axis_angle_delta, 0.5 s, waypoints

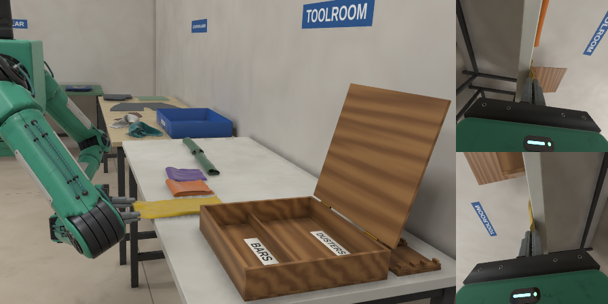R 400 -88 857, 99 16 0, 0 -1 -100, 3. L 399 31 859, 98 -18 0, 0 0 100, 3. Base. Camera 273 -1346 1378, 30 92 -24, 95 -30 4

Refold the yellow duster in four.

right position: 4.5 -0.1 5.4; rotation: 0.02 1.00 0.00 33.2; gripper: 0.5
left position: 5.2 -0.2 5.3; rotation: 0.01 1.00 -0.01 33.1; gripper: 0.5
